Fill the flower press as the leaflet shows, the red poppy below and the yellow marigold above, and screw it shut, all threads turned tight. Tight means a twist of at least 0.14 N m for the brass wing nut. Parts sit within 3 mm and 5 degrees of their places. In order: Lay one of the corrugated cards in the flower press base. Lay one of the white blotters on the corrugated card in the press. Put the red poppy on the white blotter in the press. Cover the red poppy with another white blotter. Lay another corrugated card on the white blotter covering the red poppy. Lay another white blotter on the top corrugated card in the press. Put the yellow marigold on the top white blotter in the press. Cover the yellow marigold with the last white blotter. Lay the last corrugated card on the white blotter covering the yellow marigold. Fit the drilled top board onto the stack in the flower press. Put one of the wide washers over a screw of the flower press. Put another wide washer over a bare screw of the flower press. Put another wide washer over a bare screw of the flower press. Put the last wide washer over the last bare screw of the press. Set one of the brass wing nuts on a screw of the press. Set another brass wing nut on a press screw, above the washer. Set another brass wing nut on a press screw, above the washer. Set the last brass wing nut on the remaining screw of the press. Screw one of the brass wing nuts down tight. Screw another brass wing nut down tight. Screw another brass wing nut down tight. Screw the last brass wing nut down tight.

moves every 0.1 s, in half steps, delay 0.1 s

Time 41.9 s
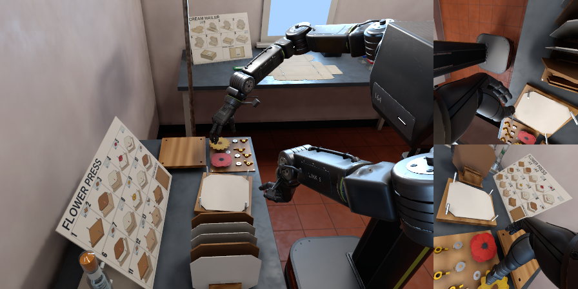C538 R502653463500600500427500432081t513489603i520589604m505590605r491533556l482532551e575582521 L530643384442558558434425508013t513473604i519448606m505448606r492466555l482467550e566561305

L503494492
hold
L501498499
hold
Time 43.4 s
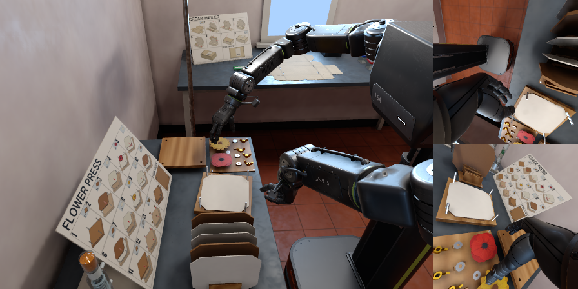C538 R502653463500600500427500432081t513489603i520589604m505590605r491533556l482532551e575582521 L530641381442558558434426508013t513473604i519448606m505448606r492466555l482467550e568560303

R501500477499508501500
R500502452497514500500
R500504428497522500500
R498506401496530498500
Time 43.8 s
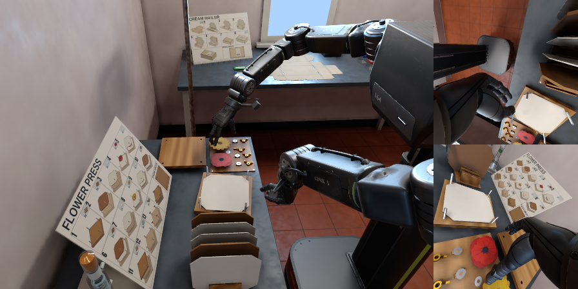C538 R502653459500600499423500436081t513489603i520589604m505590605r491533556l482532551e574583520 L530641381442558558434426508013t513473604i519448606m505448606r492466555l482467550e568560303

R496506381496536498500
R495506368494542500500
R497506361494544500500
R497506361494544500500e446552403
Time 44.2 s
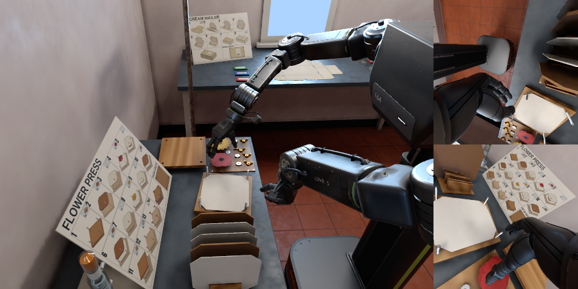C538 R501655441502600497413500452081t513489603i520589604m505590605r491533556l482532551e567589512 L530641381442558558434426508013t513473604i519448606m505448606r492466555l482467550e568560303

R497506361494544500500
R497506361494544500500
R497506361493544501500
R498506362493544501500
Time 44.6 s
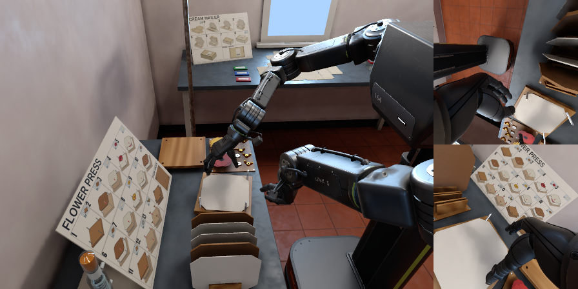C538 R500656419502600494404500474081t513489603i520589604m505590605r491533556l482532551e559598496 L530641381442558558434426508013t513473604i519448606m505448606r492466555l482467550e568560303

R500510364494544500500e472536357
R500518380494540500500
R501528398496532498500
R503542428497522500500
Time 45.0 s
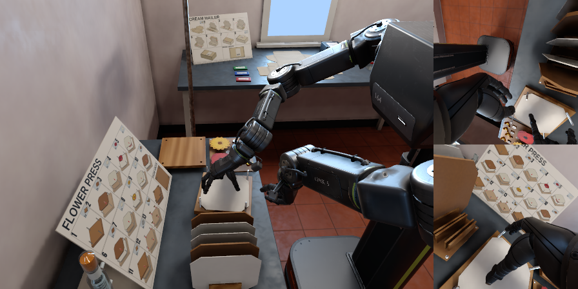C538 R499658398500600491400500497081t513489603i520589604m505590605r491533556l482532551e554604475 L530641381442558558434426508013t513473604i519448606m505448606r492466555l482467550e568560303

R503556455499514501500
R501564477499508501500
R502566490
R503556500
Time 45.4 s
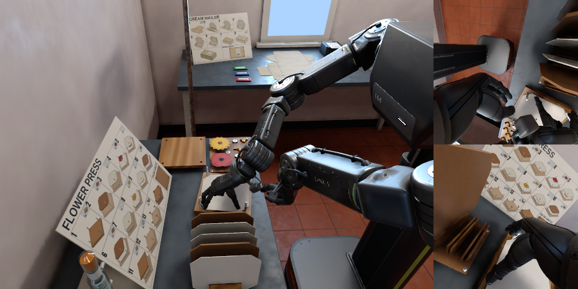C538 R499667390500599490400500505081t513489603i520589604m505590605r491533556l482532551e555608462 L530641381442558558434426508013t513473604i519448606m505448606r492466555l482467550e568560303

R504544507
R502526511
R503512516
Re497496508
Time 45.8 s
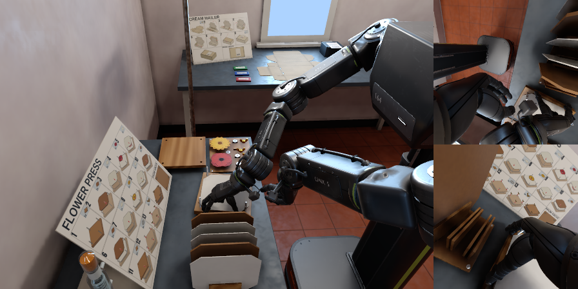C538 R499674391500599490400500505081t513489603i520589604m506590605r491533556l482532551e557612460 L530641381442558558434426508013t513473604i519448606m505448606r492466555l482467550e568560303

hold
hold
Rm497499500
R501488501
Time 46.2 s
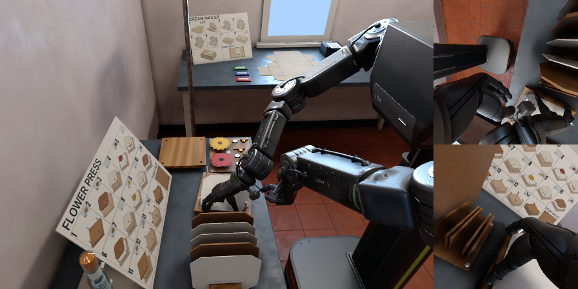C538 R500674391499599489400500505081t513489603i520589604m508590605r491533556l482532551e557611461 L530641381442558558434426508013t513473604i519448606m505448606r492466555l482467550e568560303

R500474497m496499500
R502450496
R502432496500500500500m499500500
R501426504500496500500m501500500
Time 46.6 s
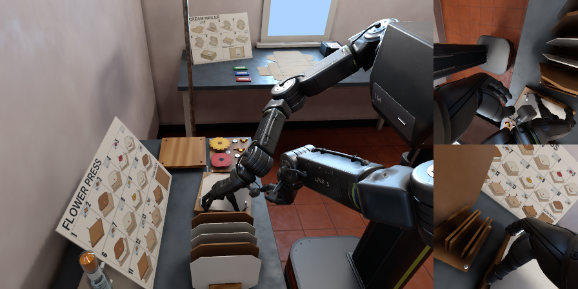C538 R500670391500599490400500505081t513489603i520589604m504589605r491533556l482532551e556610462 L530641381442558558434426508013t513473604i519448606m505448606r492466555l482467550e568560303

R503430513501490501500
R505448527503480500500
R506464540504470502500e489472560
R508480552507462502500
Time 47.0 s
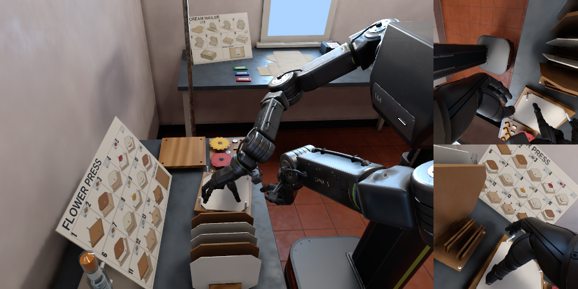C538 R500660393500600491400500499081t513489603i520589604m505589605r491533556l482532551e554607466 L530641381442558558434426508013t513473604i519448606m505448606r492466555l482467550e568560303

R509490561507456502500
R510498563508452501500
R510500566508450501500
R510502566507450502500
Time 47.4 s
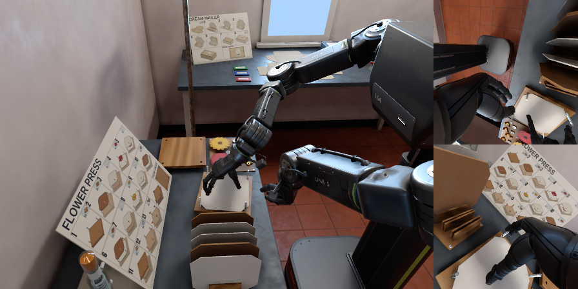C538 R501658402501600495403499475081t513489603i520589604m505589605r491533556l482532551e554603478 L530641381442558558434426508013t513473604i519448606m505448606r492466555l482467550e568560303

R510502563507452502500
R508502554507460502500
R507500542504468502500
R505500527503480500500
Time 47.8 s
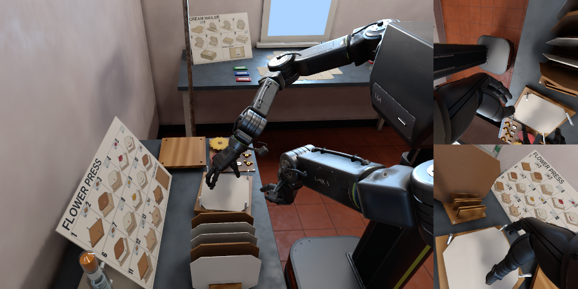C538 R502659412500600499412500452081t513489603i520589604m505589605r491533556l482532551e556599489 L530641381442558558434426508013t513473604i519448606m505448606r492466555l482467550e568560303

hold
R502498506
hold
hold
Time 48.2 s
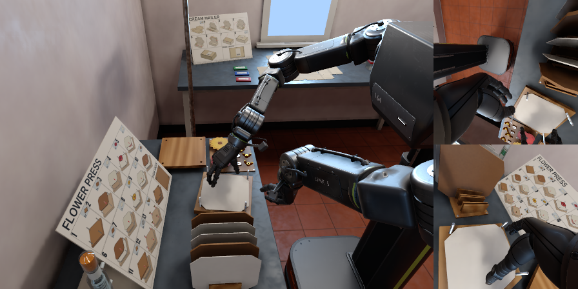C538 R502659414500600500416500446081t513489603i520589604m505589605r491533556l482532551e556597492 L530641381442558558434426508013t513473604i519448606m505448606r492466555l482467550e568560303

hold
hold
hold
hold
R504498502
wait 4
R503498500
R503496500
R502494496500502500500
R501492492500508500500
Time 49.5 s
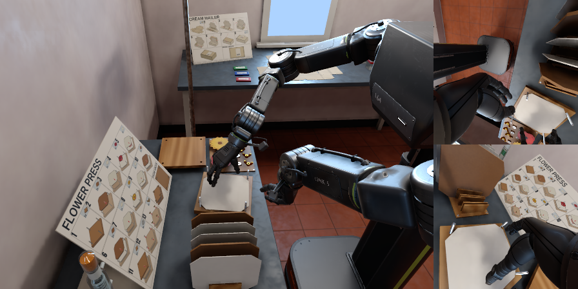C538 R503659414500600500416500446081t513489603i520589604m505589605r491533556l482532551e556597492 L530641381442558558434426508013t513473604i519448606m505448606r492466555l482467550e568560303

R498494480497516500500
R498494467497524500500e489508467
R497496457494534500500
R496498447493542498500
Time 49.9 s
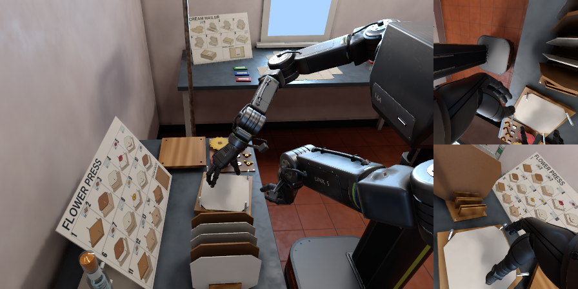C538 R502658412501600499412500452081t513489603i520589604m505589605r491533556l482532551e556598490 L530641381442558558434426508013t513473604i519448606m505448606r492466555l482467550e568560303

R496498442492546499500
R495498440492548499500
R495498437492548499500
R495502440493548498500
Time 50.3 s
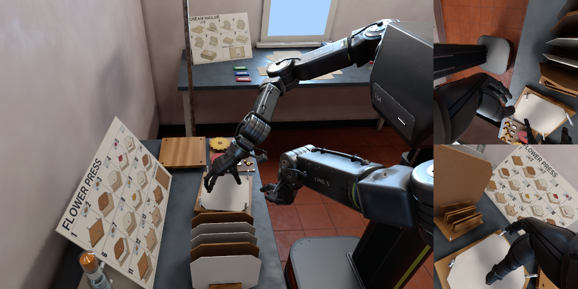C538 R501658403501600495404499474081t513489603i520589604m505589605r491533556l482532551e554602480 L530641381442558558434426508013t513473604i519448606m505448606r492466555l482467550e568560303

R495510446493544498500
R497520454494536500500
R499538469496526501500
R501552480497518500500e510520457
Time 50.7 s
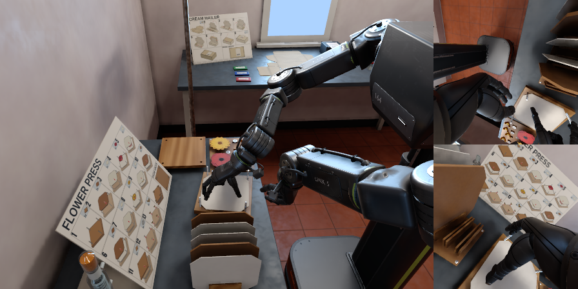C538 R500659394501600491400500498081t513489603i520589604m505589605r491533556l482532551e554606468 L530641381442558558434426508013t513473604i519448606m505448606r492466555l482467550e568560303

R502562490
R502564496
R503554503
R504542507
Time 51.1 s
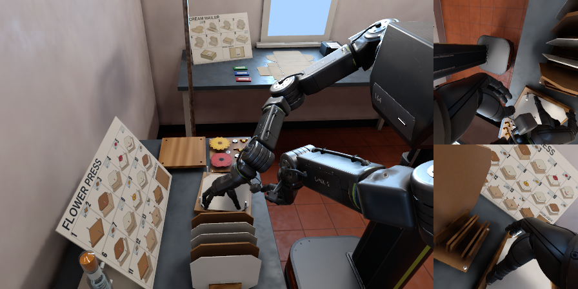C538 R500668391500599490400501506081t513489603i520589604m505589605r491533556l482532551e556609462 L530641381442558558434426508013t513473604i519448606m505448606r492466555l482467550e568560303

R502524511
R503512516
hold
hold
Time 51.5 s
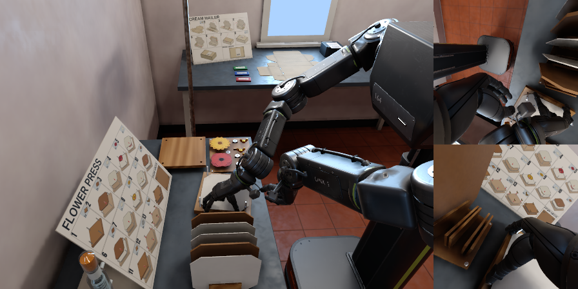C538 R500673392500599490400500506081t513489603i520589604m505589605r491533556l482532551e557611462 L530641381442558558434426508013t513473604i519448606m505448606r492466555l482467550e568560303

hold
R501498501
R501488499
R500474494
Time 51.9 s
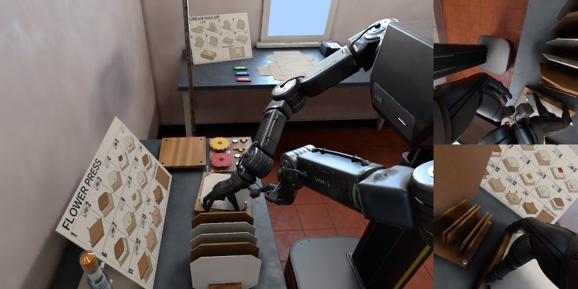C538 R500674393500599490400500506081t513489603i520589604m505590605r491533556l482532551e557611463 L530641381442558558434426508013t513473604i519448606m505448606r492466555l482467550e568560303

R502452493
R502434496500498500500e482474510
R502428506501494501500e480470523
R503432516501488501500e481468533
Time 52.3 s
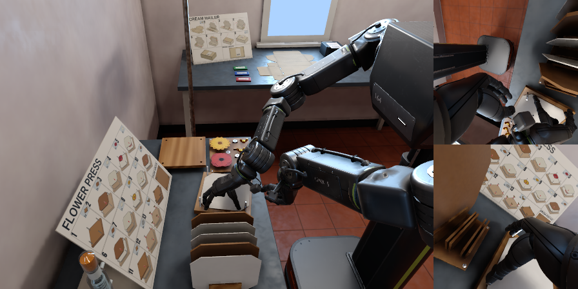C538 R500666392500599490400500505081t513489603i520589604m505589605r491533556l482532551e556610463 L530641381442558558434426508013t513473604i519448606m505448606r492466555l482467550e568560303

R505448527504480502500
R506464540504470502500
R507482550506462500500
R508492557507456502500
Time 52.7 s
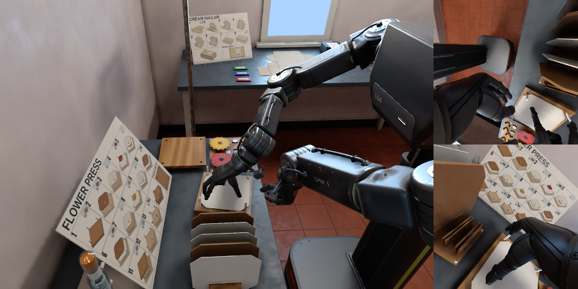C538 R501658396500600492400499494081t513489603i520589604m505589605r491533556l482532551e554605470 L530641381442558558434426508013t513473604i519448606m505448606r492466555l482467550e568560303

R509498561507452502500
R510500563507452502500
R510500563507452502500
R511500560507452502500
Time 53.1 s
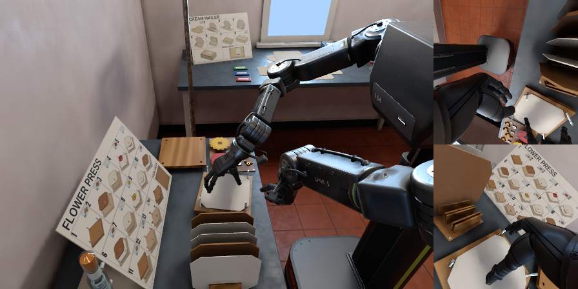C538 R502658405500600496405499469081t513489603i520589604m505589605r491533556l482532551e555602482 L530641381442558558434426508013t513473604i519448606m505448606r492466555l482467550e568560303

R508500552507460502500
R506500543506468500500
R504500526503480500500
hold
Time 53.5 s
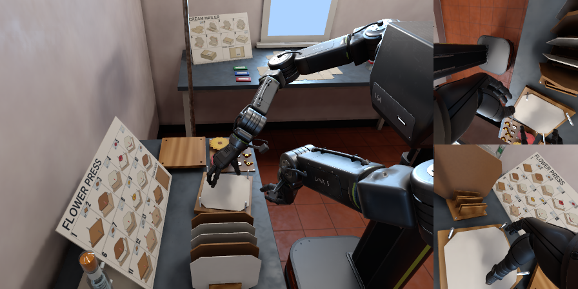C538 R503659413500600500414500449081t513489603i520589604m505589605r491533556l482532551e556598491 L530641381442558558434426508013t513473604i519448606m505448606r492466555l482467550e568560303

hold
hold
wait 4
R503496500
R506494500501502501500
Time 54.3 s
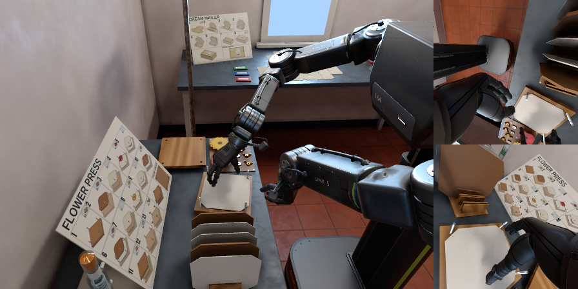C538 R503659414500600500416500446081t513489603i520589604m505589605r491533556l482532551e557597493 L530641381442558558434426508013t513473604i519448606m505448606r492466555l482467550e568560303

R510492499500508503500
R516494497500516503500e501504499
R525496492498524504500
R533498489498534507500
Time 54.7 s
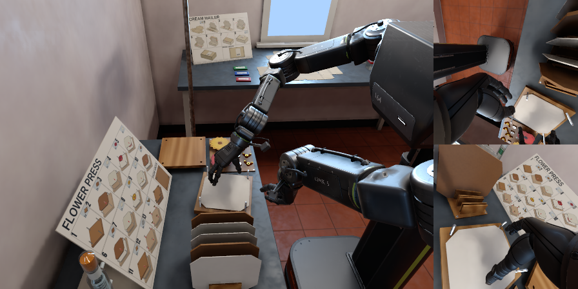C538 R504658414499600500413499451081t513489603i520589604m505589605r491533556l482532551e557598493 L530641381442558558434426508013t513473604i519448606m505448606r492466555l482467550e568560303

R539498487496540511500
R541500485496544511500
R541506485496544511500
R535518488497538508500
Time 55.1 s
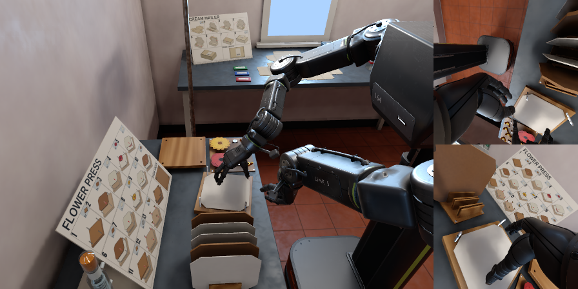C538 R510658412494600499405494470081t513489603i520589604m505589605r491533556l482532551e559602491 L530641381442558558434426508013t513473604i519448606m505448606r492466555l482467550e568560303

R528532489497530508500 L501500501
R519548494
R511562498500510503500e513528478
R506564500e511522482
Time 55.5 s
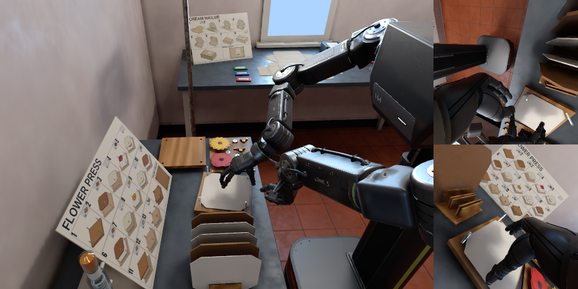C538 R513663410490599499402490486081t513489603i520589604m505589605r491533556l482532551e561609487 L530641381442558558434426508013t513473604i519448606m505448606r492466555l482467550e568560303

R503558500e508518485
R497540500
R493522501
R491510502
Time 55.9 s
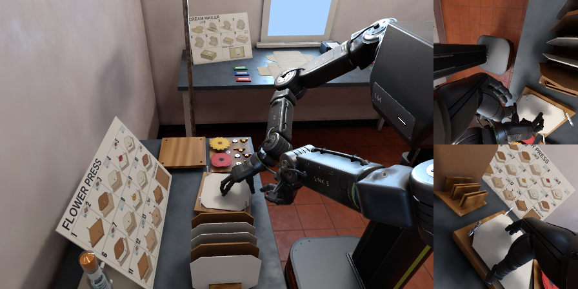C538 R513672410490599499401490487081t513489603i520589604m505589605r491533556l482532551e563612485 L530641381442558558434426508013t513473604i519448606m505448606r492466555l482467550e568560303

R493504504
R494500502
R499498501
R503496500
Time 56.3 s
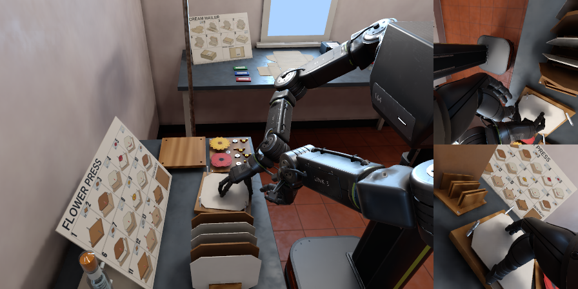C538 R512673410490599499401490487081t513489603i520589604m505589605r491533556l482532551e563612484 L530641381442558558434426508013t513473604i519448606m505448606r492466555l482467550e568560303

R507490499
R508472501
R508450501
R504434502500498500500
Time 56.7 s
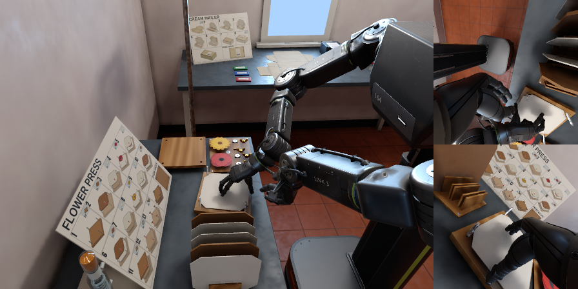C538 R513671410490599499401490487081t513489603i520589604m505589605r491533556l482532551e563612485 L530641381442558558434426508013t513473604i519448606m505448606r492466555l482467550e568560303

R500430503500494500500
R491438505500486497500e480462520
R484454509502478496500
R474472513503468492500
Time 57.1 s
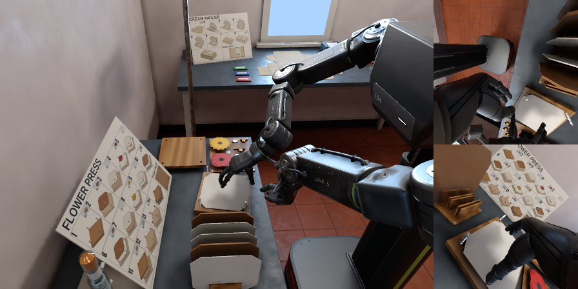C538 R512661411490600499402490482081t513489603i520589604m505589605r491533556l482532551e561608487 L530641381442558558434426508013t513473604i519448606m505448606r492466555l482467550e568560303

R468486515504460489500
R464496516504456489500
R464498516502454490500
R468500515501460492500
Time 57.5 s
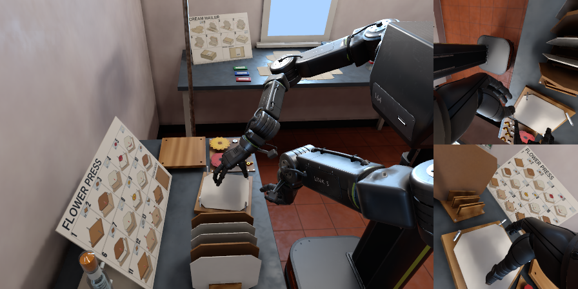C538 R507659413496600500408496462081t513489603i520589604m505589605r491533556l482532551e558602491 L530641381442558558434426508013t513473604i519448606m505448606r492466555l482467550e568560303

R474498513502468493500
R484498509
hold
R499498501500496500500
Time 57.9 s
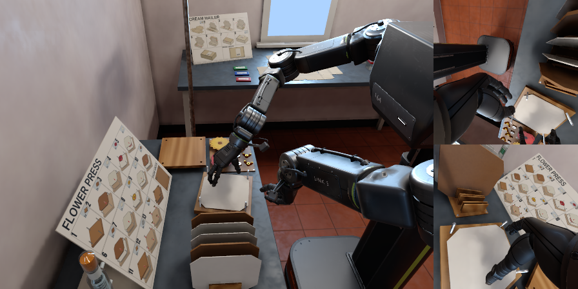C538 R503659415500600500415500447081t513489603i520589604m505589605r491533556l482532551e556597493 L530641381442558558434426508013t513473604i519448606m505448606r492466555l482467550e568560303

R501498501
hold
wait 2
R502498520500498500500 L496494496504490496500
R502494541500496500500 L489490491508480491500
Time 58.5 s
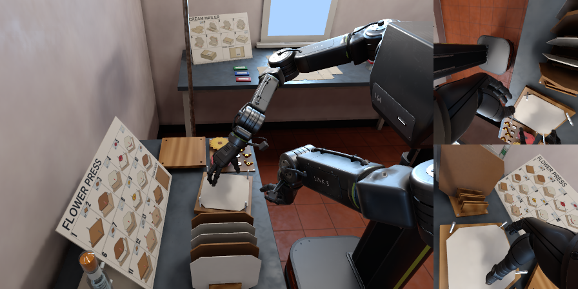C538 R503659415500600500416500446081t513489603i520589604m505589605r491533556l482532551e556597493 L530641381442558558434426508013t513473604i519448606m505448606r492466555l482467550e568560303

R501490577500492500500e519468558 L477484483515462484500
R501486603500490500500 L467478478521448479500
R500484623500488500500 L459474472524436473500e521500479
R502482632500486500500 L458470471526432472500e518504484
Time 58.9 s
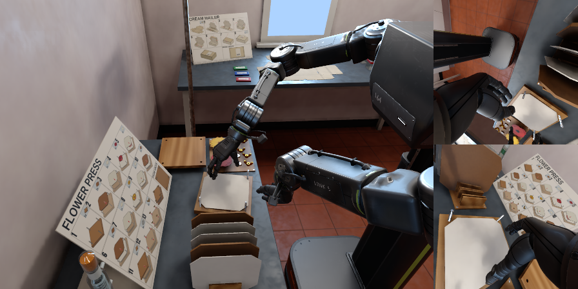C538 R503658424500600500418500443081t513489603i520589604m505589605r491533556l482532551e559593500 L526639379437559551428431492013t513473604i519448606m505448606r492466555l482467550e570561301

R500480633499486499500 L454470469527430470500e516504485
R500482633499486499500 L452470467527430470500e516504485
R501482628500488500500 L451470466529430472500e515502487
R500484618500488500500 L453472465529430472500e515504487
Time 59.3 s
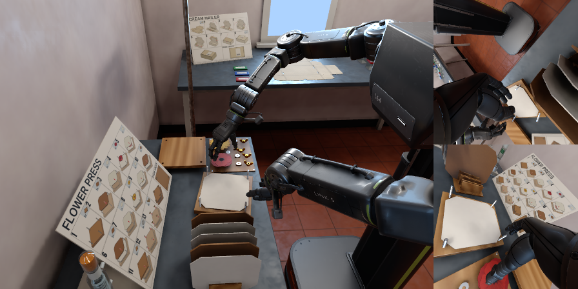C538 R503655445500600500422500437081t513489603i520589604m505589605r491533556l482532551e567586513 L519635374431563535428446456013t513473604i519448606m505448606r492466555l482467550e573561298

R501486595500490500500 L450472462529430472500e512502489
R500490567 L449474460529430472500e507502493
R501492537 L446474460527430470500e501498499
L449476460527432470500e500496500
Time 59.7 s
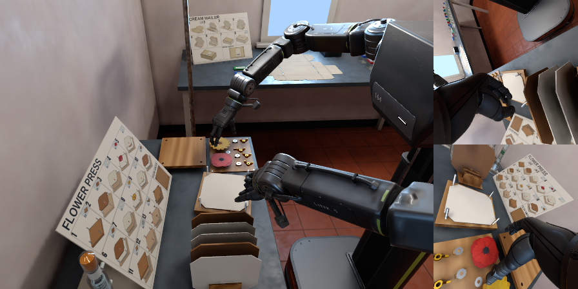C538 R503653461500600500426500433081t513489603i520589604m505589605r491533556l482532551e573581520 L511631367431570519445466424013t513473604i519448606m505448606r492466555l482467550e575561296

L451480460527432473500e499494501
L460486461526434475500e499494501
L471496464524438476500e501490501
L482504468524442476500
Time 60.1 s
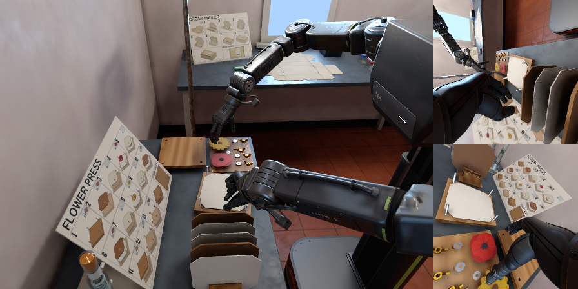C538 R502653463500600500426500433081t513489603i520589604m505589605r491533556l482532551e574580521 L503628361439579505473486405013t513473604i519448606m505448606r492466555l482467550e576560295

L490510474520452480500
R503498500 L496508480514464485500
L501508489508478491500
hold
